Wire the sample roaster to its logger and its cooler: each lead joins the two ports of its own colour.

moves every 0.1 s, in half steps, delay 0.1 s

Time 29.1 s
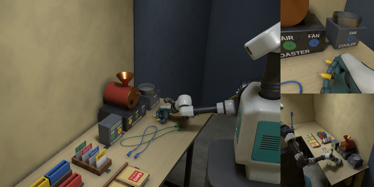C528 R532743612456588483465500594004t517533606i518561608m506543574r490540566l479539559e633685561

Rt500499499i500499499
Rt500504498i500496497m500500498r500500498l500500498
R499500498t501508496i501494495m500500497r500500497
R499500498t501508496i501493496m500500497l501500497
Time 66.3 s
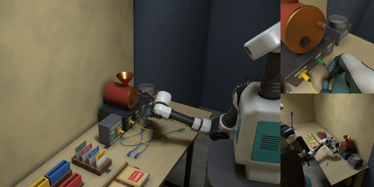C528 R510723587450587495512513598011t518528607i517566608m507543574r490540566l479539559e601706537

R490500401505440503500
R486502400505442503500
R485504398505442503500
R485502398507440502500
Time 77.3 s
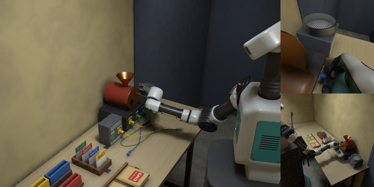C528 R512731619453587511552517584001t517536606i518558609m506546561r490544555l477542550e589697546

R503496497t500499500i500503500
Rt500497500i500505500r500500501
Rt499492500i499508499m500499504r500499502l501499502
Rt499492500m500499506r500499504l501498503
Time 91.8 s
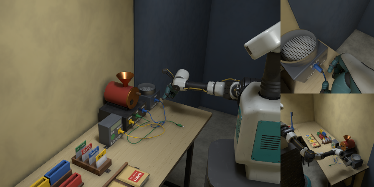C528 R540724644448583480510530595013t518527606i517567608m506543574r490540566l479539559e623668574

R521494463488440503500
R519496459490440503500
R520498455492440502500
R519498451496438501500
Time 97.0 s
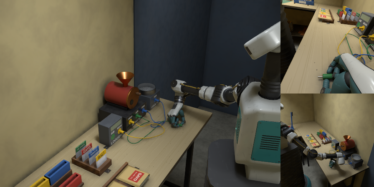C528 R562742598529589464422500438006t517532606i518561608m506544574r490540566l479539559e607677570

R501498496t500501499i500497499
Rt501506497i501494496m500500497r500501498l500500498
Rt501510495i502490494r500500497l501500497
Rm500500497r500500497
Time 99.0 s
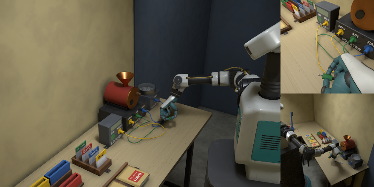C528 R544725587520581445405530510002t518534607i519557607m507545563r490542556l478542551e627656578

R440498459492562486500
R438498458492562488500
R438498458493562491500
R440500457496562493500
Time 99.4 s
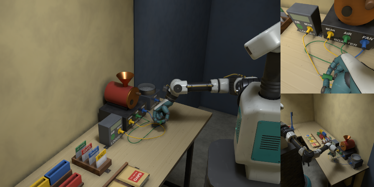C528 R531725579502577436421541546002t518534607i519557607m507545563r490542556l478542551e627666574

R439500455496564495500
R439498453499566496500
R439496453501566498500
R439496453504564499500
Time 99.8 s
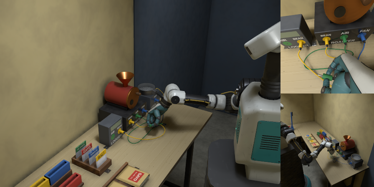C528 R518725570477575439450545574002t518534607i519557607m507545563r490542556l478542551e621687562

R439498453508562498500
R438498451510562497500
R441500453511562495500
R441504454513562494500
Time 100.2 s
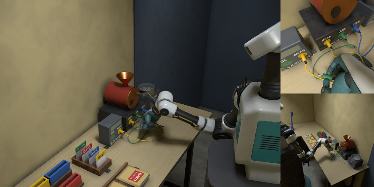C528 R504725562454578457488542590002t518534607i519557607m507545563r490542556l478542551e601708534

R442508458514562492500
R445510462516560489500
R449514467517558487500
R448516471519556486500
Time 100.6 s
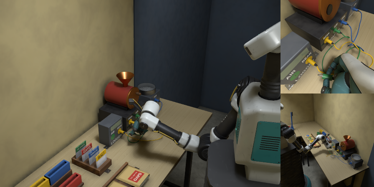C528 R492727555446583487529533590002t518534607i519557607m507545563r490542556l478542551e579708507

R450516479519548486500
R452514487518536484500
R463510494517522487500
R477506498514510490500
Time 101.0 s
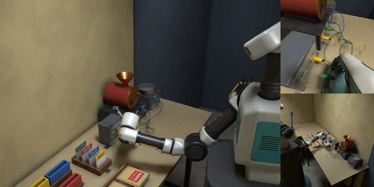C528 R482731552455588515560518578002t518534607i519557607m507545563r490542556l478542551e562698498

R489502499509504493500
R496498499
hold
hold
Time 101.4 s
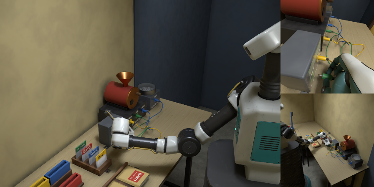C528 R478732553461589523565509575002t518534607i519557607m507545563r490542556l478542551e556694498

hold
hold
hold
R502498499
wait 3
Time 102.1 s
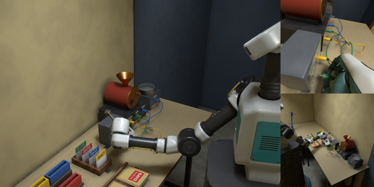C528 R478732553461589523565510575002t518534607i519557607m507545563r490542556l478542551e556694499

R495496497
R491496496500498500500
R489494497
R491496496
R493496498
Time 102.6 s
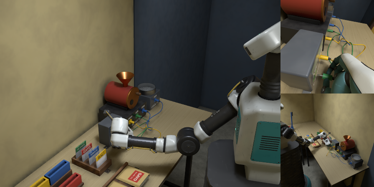C528 R476732553461589522564509576002t518534607i519557607m507545563r490542556l478542551e555692499

R494496500
R494496502
R497496503
R498496501
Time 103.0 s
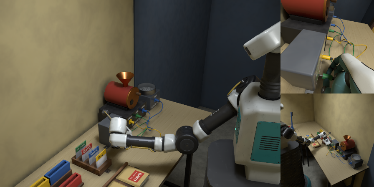C528 R475732553461589522564509576002t518534607i519557607m507545563r490542556l478542551e554691499

hold
hold
R498496501500498500500t501512494i502489494m500500501
R493494504t503520488i504481488r500500501l501499501
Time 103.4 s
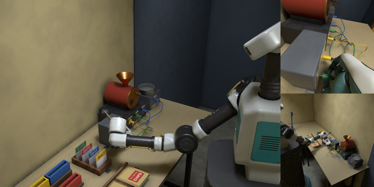C528 R474732553460589522564510576002t517534607i519557607m507545563r490542556l478542551e553691500

R491494505t504528480i506475481
R488494503500500500500
R485492504i506475480r499501499l500501500
R484492502t505527480m500500499l500501499
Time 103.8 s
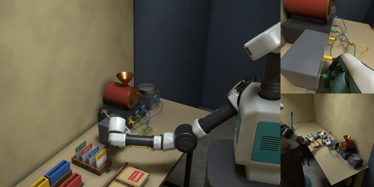C528 R473732554461589522564510576001t517535606i519557607m507545563r490542557l479541552e552689500

R482490503
R480488502
R478488502
R478490502
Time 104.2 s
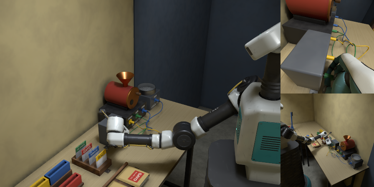C528 R472732554461590522564509576000t515537605i518558608m507545563r490543556l478542551e550687501

hold
hold
hold
hold
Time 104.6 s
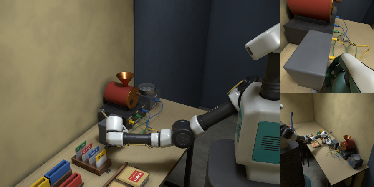C528 R471732555461590522564510576000t514538605i518559608m507545563r490543556l478542551e549685502

hold
R486490502
R487490506
hold
hold
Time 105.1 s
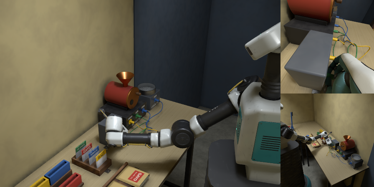C528 R470732555461590521564510576000t514538605i518559608m507545563r490543556l478542551e549685502

R495490504502500501500
R501492502
R506494498502500501500i507471479
R510496497
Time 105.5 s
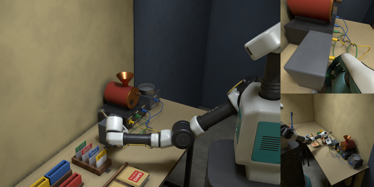C528 R471732555460589522564510576000t514538605i518559608m507545563r490543556l478542551e550686502

R510496497
hold
hold
R503494497500500500500
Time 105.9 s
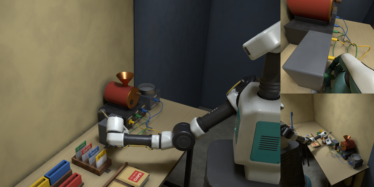C528 R471732555460589522563509577000t516537606i518558608m507545563r490543556l478542551e551688501

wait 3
Rt506526481
R506494498t505521487i505478485m500499502r500500501l500499501
R508494498t502505497i501495495m500499507r500500504l501499504
Rt501488500i499512499m500499507r500499506l501498507
R508496498t501485500i498517499m500500506r500498508l500499504
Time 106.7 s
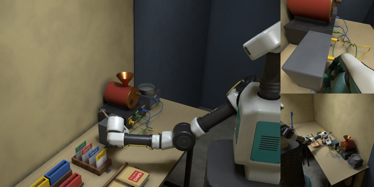C528 R471732555460589522563510577001t516535606i518558608m507544567r490543559l478541553e551688501

Rt501485499i498518500m500501504
Rt500491500i499508500m500500505r500498503l500500502
Rt500497500i500501500r500500501
Rr500500501
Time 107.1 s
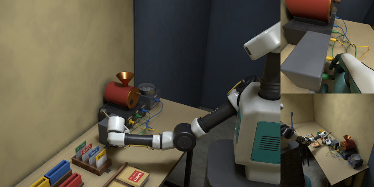C528 R472732555460589522564509577025t517519606i516576607m507544573r490540565l478540557e552689501

hold
R501494498l501500501
R503490497
R505484496l500499501
R511474495500498500500l500499501
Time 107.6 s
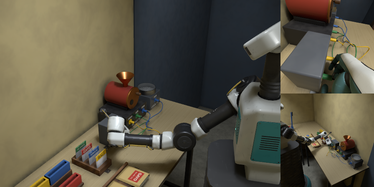C528 R472731555460589522564509577024t517519606i517574607m507544575r490540566l479540559e552689501

R517462493498492501500
R527452494496482501500
R541444497494472502500
R556444500495464504500
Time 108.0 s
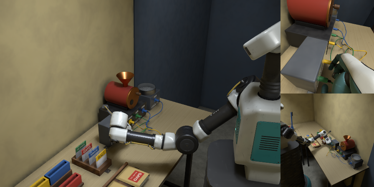C528 R475725554458589518559511580024t517519606i517574607m507544575r490540566l478539560e555692499

R568448505493458504500
R578454511493456504500
R588456516490452503500
R594458517490452503500
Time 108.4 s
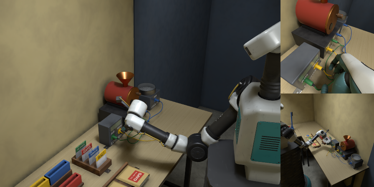C528 R488715554453588501534517593024t517519606i517574607m507544575r490540566l478539560e568703501

R594458517491452505500
R587460514493454504500
R572464513494462502500
R554472507494472502500
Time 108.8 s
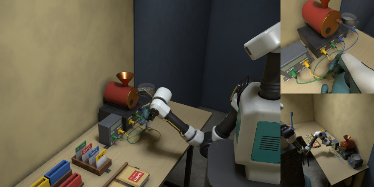C528 R507707557454586480501523597024t517519606i517574607m507544575r490540566l478539560e587710517

R534482503496482501500
R518490499498490501500
R506494498
hold
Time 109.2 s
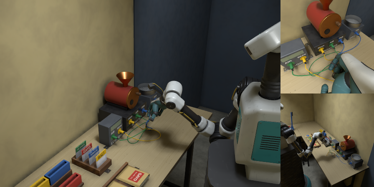C528 R515704558457585471486525596024t517519606i517574607m507544575r490540566l478539560e600708532

hold
hold
hold
hold
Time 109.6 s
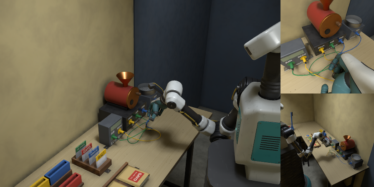C528 R515704558457585471486525596024t517519606i517574607m507544575r490540566l478539560e600708533

hold
hold
hold
hold
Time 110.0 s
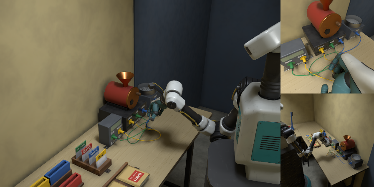C528 R515704558457585471486525596024t517519606i517574607m507544575r490540566l478539560e600708533

hold
hold
hold
hold
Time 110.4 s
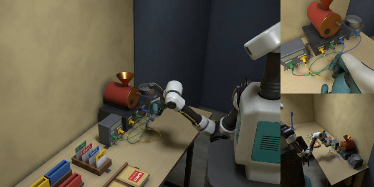C528 R515704558457585471486525596024t517519606i517574607m507544575r490540566l478539560e600708533

done
